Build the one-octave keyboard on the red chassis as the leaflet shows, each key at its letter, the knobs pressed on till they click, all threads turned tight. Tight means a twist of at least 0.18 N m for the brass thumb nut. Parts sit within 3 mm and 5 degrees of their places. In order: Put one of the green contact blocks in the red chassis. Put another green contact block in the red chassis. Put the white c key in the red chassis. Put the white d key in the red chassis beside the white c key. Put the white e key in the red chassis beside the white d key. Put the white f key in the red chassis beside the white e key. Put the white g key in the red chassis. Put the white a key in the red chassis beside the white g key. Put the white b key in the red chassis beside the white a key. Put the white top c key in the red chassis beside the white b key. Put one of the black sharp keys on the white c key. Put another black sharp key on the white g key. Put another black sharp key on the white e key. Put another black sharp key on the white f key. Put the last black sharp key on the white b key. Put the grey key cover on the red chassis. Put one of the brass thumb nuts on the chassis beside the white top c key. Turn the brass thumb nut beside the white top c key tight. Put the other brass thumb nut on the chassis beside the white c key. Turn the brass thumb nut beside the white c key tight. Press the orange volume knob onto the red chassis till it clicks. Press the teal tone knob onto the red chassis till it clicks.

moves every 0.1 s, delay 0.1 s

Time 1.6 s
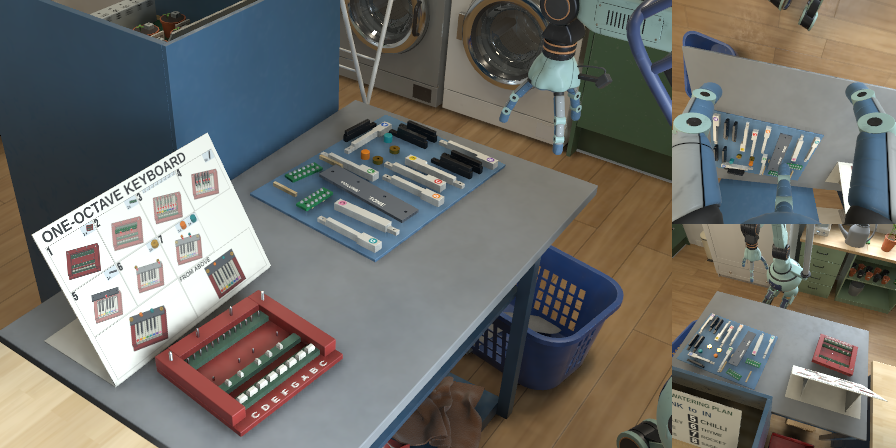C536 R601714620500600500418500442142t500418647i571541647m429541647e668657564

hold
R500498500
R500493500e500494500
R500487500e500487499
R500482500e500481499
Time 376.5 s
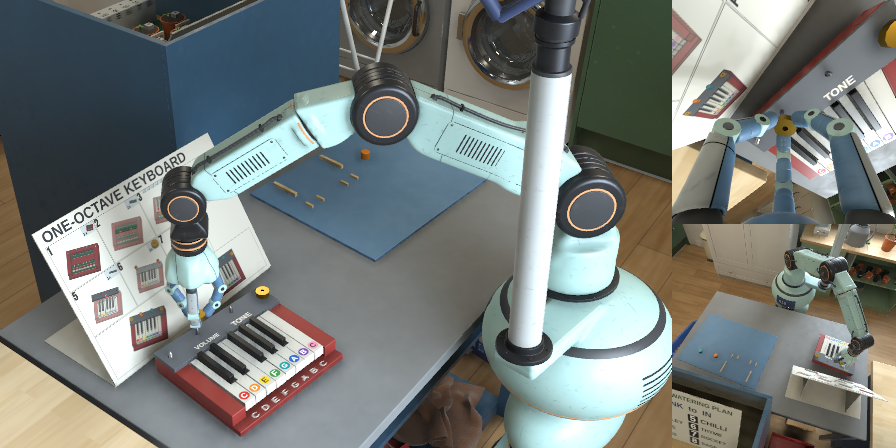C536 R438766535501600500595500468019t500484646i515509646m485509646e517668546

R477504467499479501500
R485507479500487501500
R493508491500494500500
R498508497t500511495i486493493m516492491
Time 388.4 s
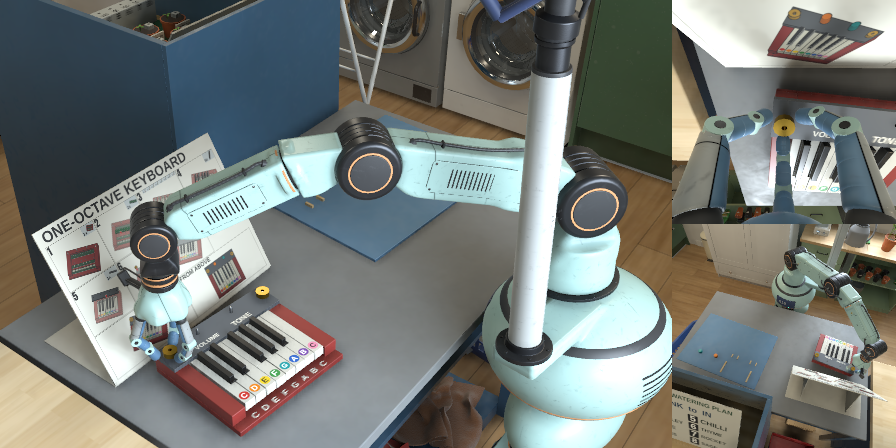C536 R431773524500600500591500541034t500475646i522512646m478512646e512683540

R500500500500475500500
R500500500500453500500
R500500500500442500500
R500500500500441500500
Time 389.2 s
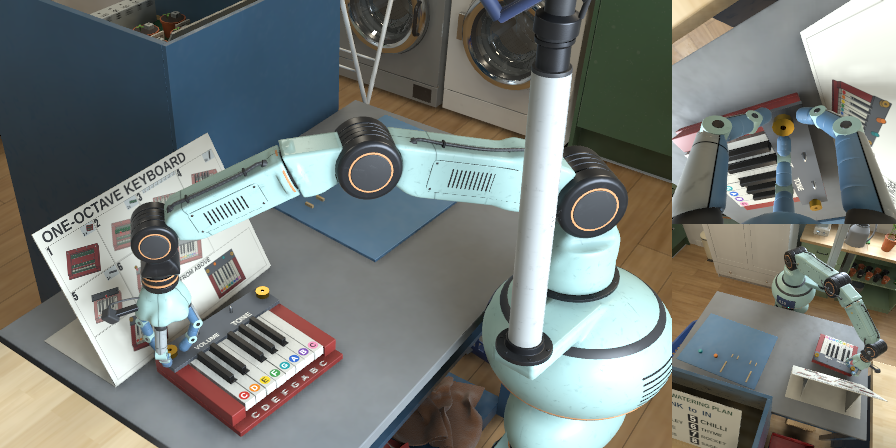C536 R431773524500600500478499598034t500475646i522512647m478513647e512683540

R500500500500440500500
R500500500500441500500
R500500500501441500500
R500500500501440500500
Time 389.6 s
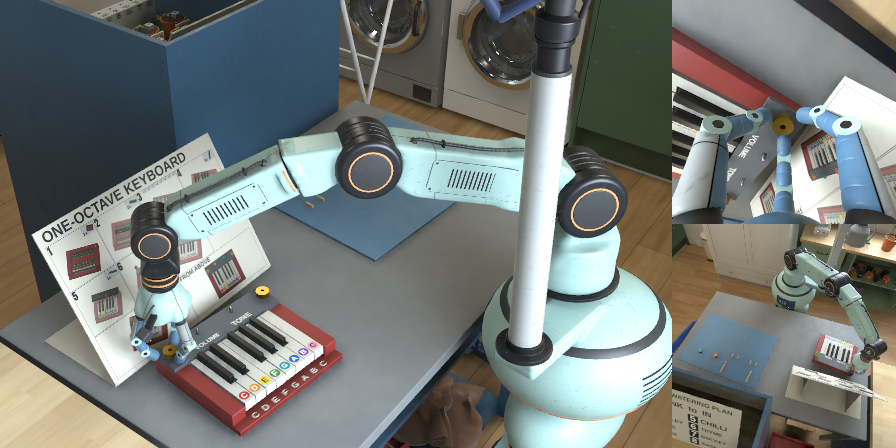C536 R431773524500600500411500545034t500475646i522512647m478513647e512683540

R500500500501440499500
R500500500500440499500
R500500500500441499500
R500500500500441500500
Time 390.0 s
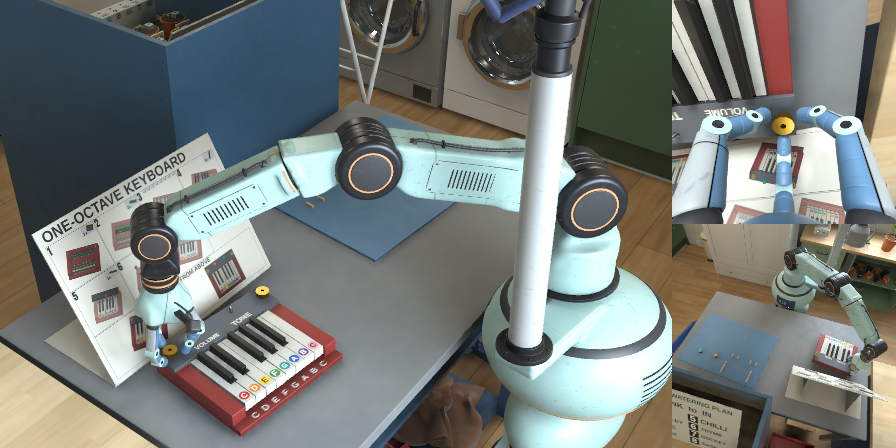C536 R431773524500600500409500458034t500475646i522512647m478513647e512683540

R500500500501441500500
R500500500501440500500
R500500500500440500500
R500500500500441500500
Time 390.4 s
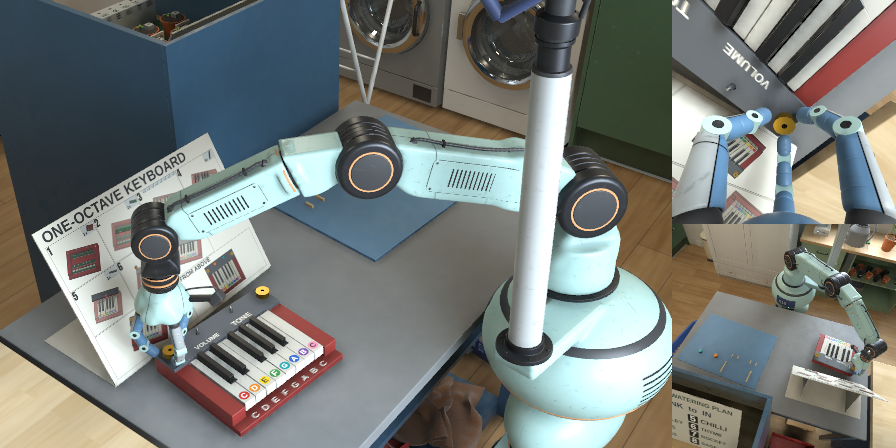C536 R431773524499600500476500403034t500475646i522512647m478513647e513682540

R500499500501440500500
R500500500501440500500
R500500500501441499500
R500500500500441499500t500504500i496498500m504497500
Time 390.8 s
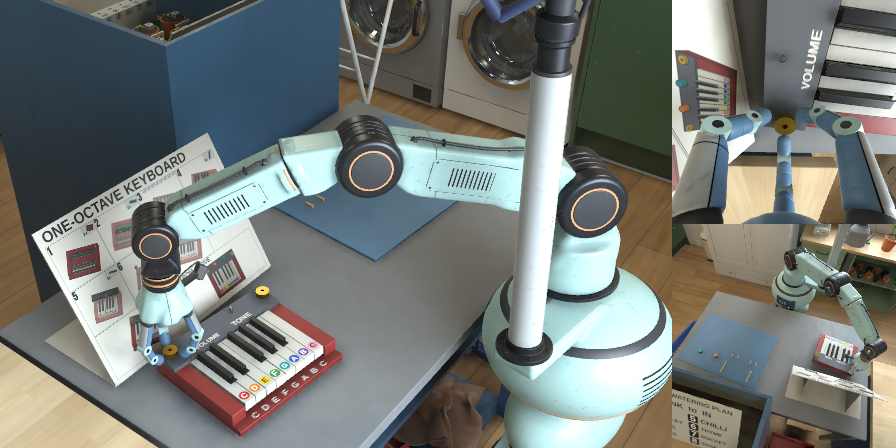C536 R431773524499600500561501420034t500475646i522512647m478513647e512683540

R500500500500441500500
R500500500500445500500t500504500i495498500m504497500
R500500500500466500500t500504500i495498500m505498500
R500500500500487500500t500504501i495497500m505498500
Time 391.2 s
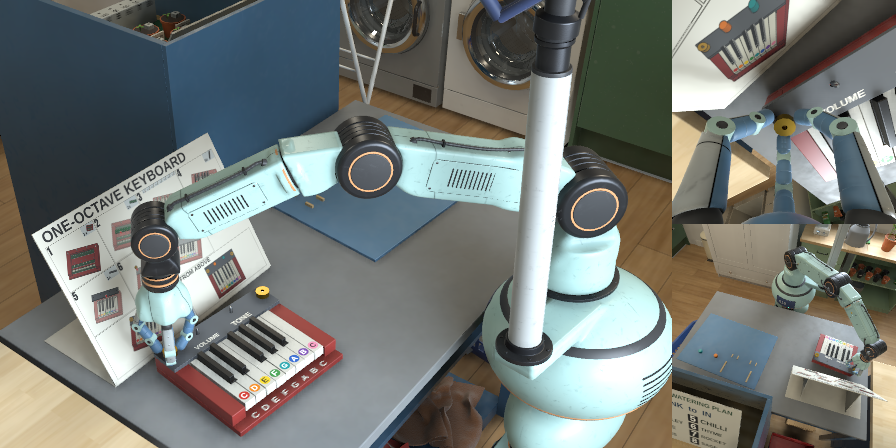C536 R431773524500600500599500490026t500479646i518511647m482510647e512683540

R500500500t500504501i500499500m501500500
Rt500505500
Rt500504498i493496497m507497497
Rt500509495i484491492m516491492
Rt500515492i477487487m523487487
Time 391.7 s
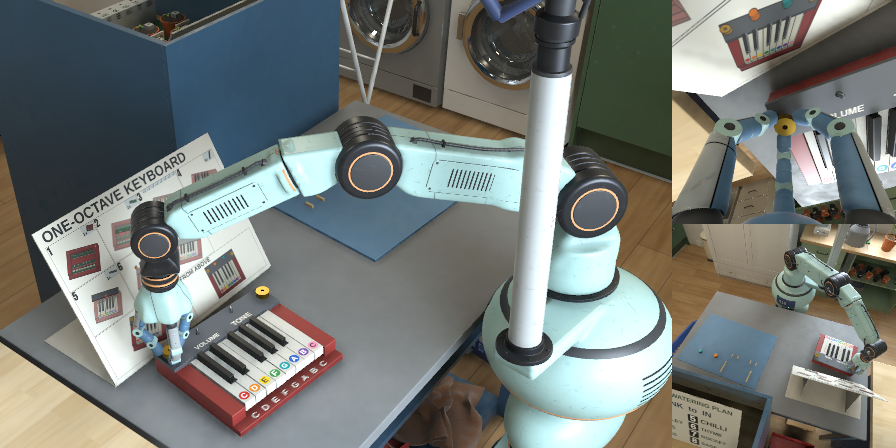C536 R431773524500600500600500494020t500483646i516509647m484509647e512683540

Rt500516491i476487485m524486485
R500500500500504500500i477489486m523487486
R500500500500525500500
R500500500500547500500
R500500499500557500500i477490486
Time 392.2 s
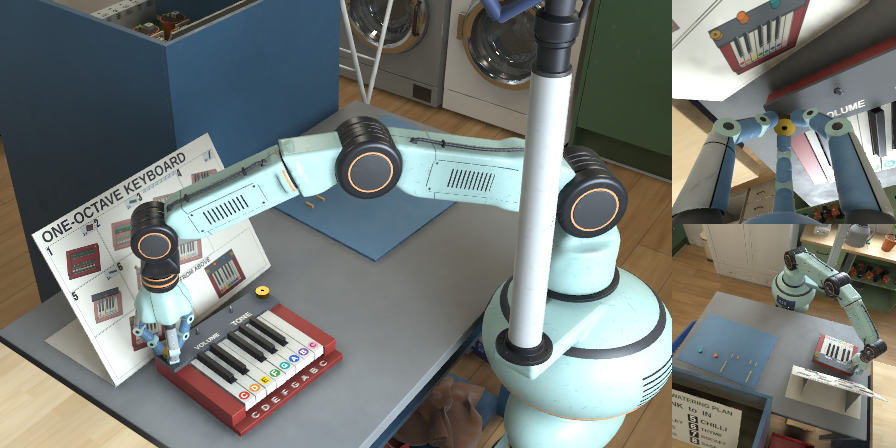C536 R431773524500600500595500469019t500484646i516508647m484509647e512683540

R500500499500558501500
R500500499500560501500
R499500499500560500500
R499500499499560500500i476491486m522486486
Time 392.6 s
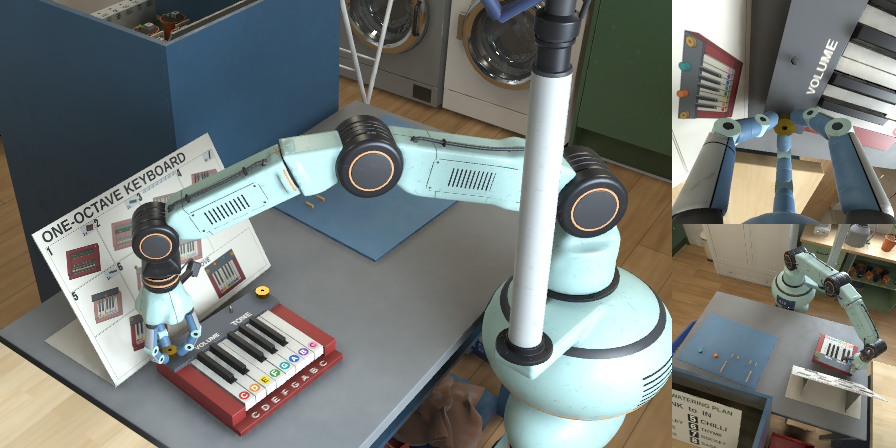C536 R431773524499600500536501407019t500484646i516508646m484509647e512683540

R499500499499559501500
R499500499500559501500
R498500499500559500500
R498500500500560500500
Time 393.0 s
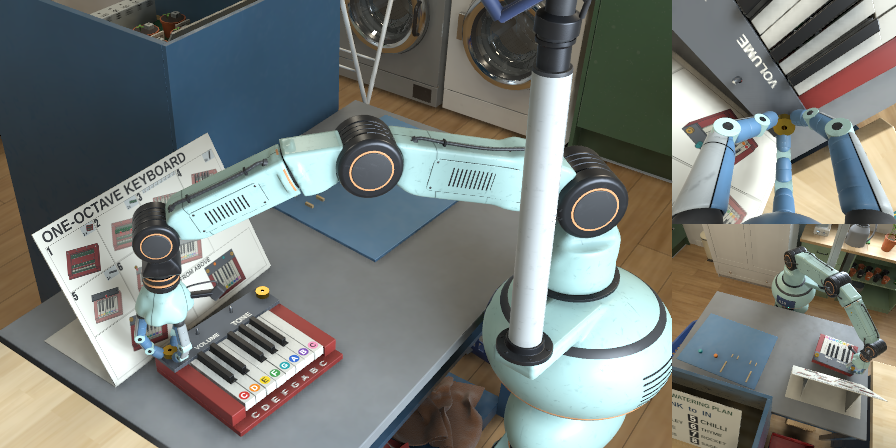C536 R431773524500600501451500413019t500483646i515508646m484508647e512683539

R498500500500560501500
R498500500500560501500i476492487m522488486
R498500501499560501500
R498500501499560501500
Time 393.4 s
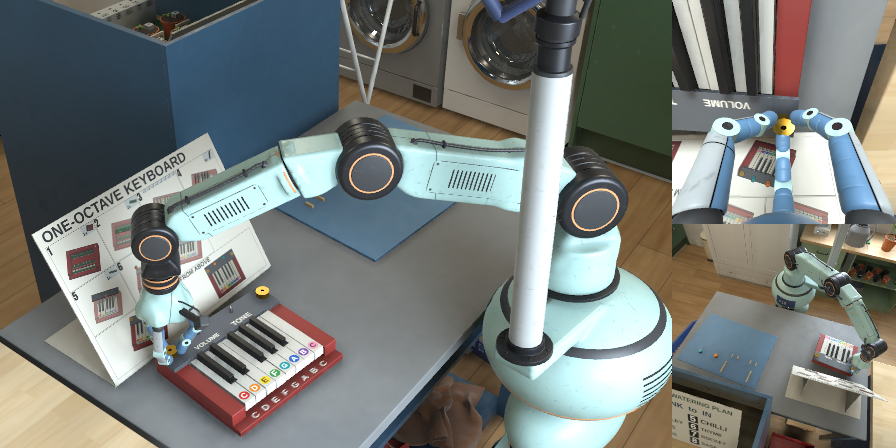C536 R431773524500600501401500484019t500483646i515508646m484508647e512683539

R499500501500559501500
R499500501500559500500
R499500501499559500500
R499500501500559501500
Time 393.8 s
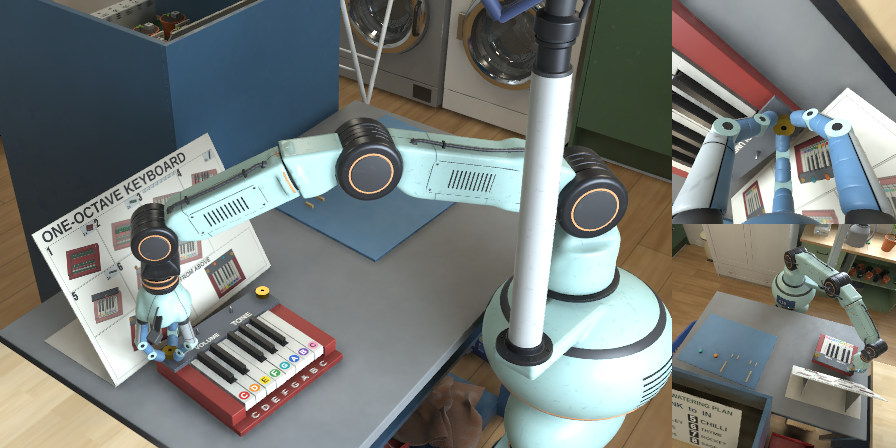C536 R431773524500600501425500566019t500483646i515508646m484508647e512683539

R499500501500560501500
R499500501500560501500
R500500501500561500500
R500500501499560500500i478492488m524489486
